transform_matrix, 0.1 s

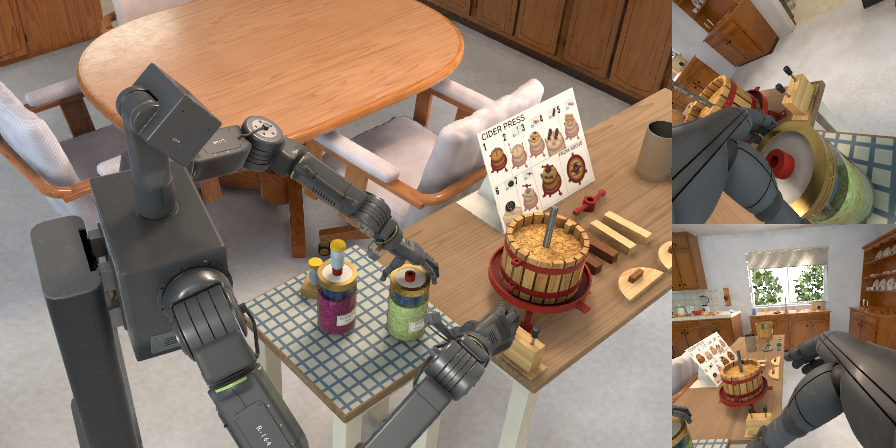R 523 -277 435, 24 75 -62, 96 -7 29, 81, tips 13 -10 103, 18 89 104, 3 90 105, -11 90 102, -24 88 86. L 610 109 165, -1 1 -100, -91 42 1, 81, tips 13 19 98, 18 -98 99, 3 -99 100, -11 -99 98, -24 -96 80. Base. Camera -104 -1075 1441, 32 71 -63, 92 -40 1
right matrix: -0.174 0.956 0.238 0.523 0.658 -0.067 0.750 -0.277 0.733 0.287 -0.617 0.435; gripper: 0.081; thumb: 0.013 -0.010 0.103; index: 0.018 0.089 0.104; middle: 0.003 0.090 0.105; ring: -0.011 0.090 0.102; little: -0.024 0.088 0.086
left matrix: -0.419 -0.908 -0.014 0.610 -0.908 0.419 0.006 0.109 0.000 0.015 -1.000 0.165; gripper: 0.081; thumb: 0.013 0.019 0.098; index: 0.018 -0.098 0.099; middle: 0.003 -0.099 0.100; ring: -0.011 -0.099 0.098; little: -0.024 -0.096 0.080
base: 0.000 0.000 0.000

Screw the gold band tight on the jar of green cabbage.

right matrix: -0.174 0.955 0.239 0.523 0.658 -0.067 0.750 -0.277 0.733 0.288 -0.617 0.435
left matrix: 0.063 -0.998 -0.007 0.612 -0.998 -0.063 -0.002 0.108 0.002 0.007 -1.000 0.167; ring: -0.011 -0.099 0.097; little: -0.024 -0.097 0.079
